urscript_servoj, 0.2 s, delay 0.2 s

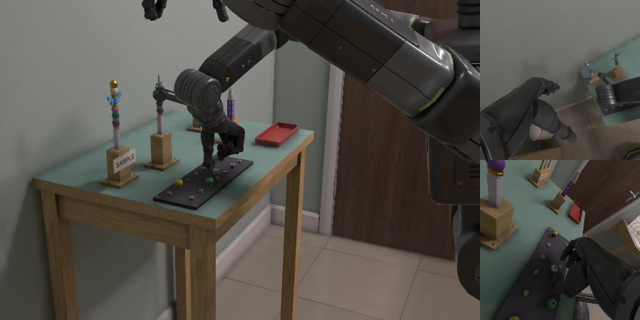R joints 109 13 -122 80 -83 100 -17, 517 -156 23, 0 0 -100, -21 -98 0, 14, tips 17 26 107, 18 67 108, 6 44 74, -10 40 66, -21 39 59. L joints 131 24 -82 90 87 -96 66, 502 55 377, 0 0 -100, -100 0 0, 96, tips 15 12 123, 21 -106 124, 4 -106 125, -13 -107 122, -28 -104 102. Torso joints 204. Camera 155 1012 507, 24 -90 -36, -96 -26 1
servoj([1.9078, 0.2236, -2.1244, 1.3946, -1.4500, 1.7385, -0.2921]) # right
rq_move(217) # right
set_thumb([0.017, 0.026, 0.107]) # right
set_index([0.018, 0.067, 0.108]) # right
set_middle([0.006, 0.044, 0.074]) # right
set_ring([-0.010, 0.040, 0.066]) # right
set_little([-0.021, 0.039, 0.059]) # right
servoj([2.2928, 0.4127, -1.4373, 1.5748, 1.5195, -1.6831, 1.1570]) # left
rq_move(0) # left
set_thumb([0.015, 0.012, 0.123]) # left
set_index([0.021, -0.106, 0.124]) # left
set_middle([0.004, -0.106, 0.125]) # left
set_ring([-0.013, -0.107, 0.122]) # left
set_little([-0.028, -0.104, 0.102]) # left
set_torso([0.204])

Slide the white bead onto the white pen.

servoj([1.8891, 0.2282, -2.1073, 1.3917, -1.4693, 1.7461, -0.2887]) # right
set_thumb([0.018, 0.026, 0.107]) # right
set_index([0.018, 0.068, 0.108]) # right
